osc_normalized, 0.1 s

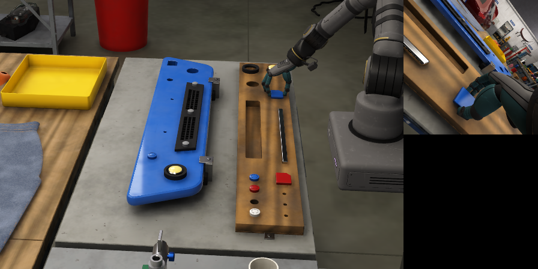R 308 -338 13, 0 0 -100, 100 0 0, 35, tips 13 14 105, 18 61 106, 3 63 105. Base. Camera 453 1587 969, 4 -86 -50, -100 -6 2

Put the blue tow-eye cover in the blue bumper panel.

[0.009, 0.004, 0.077, 0.000, 0.000, 0.000, 0.49, 0.004, 0.007, 0.000, 0.000, 0.000, 0.000, 0.000, 0.000, 0.000, 0.000, 0.000, 0.000]
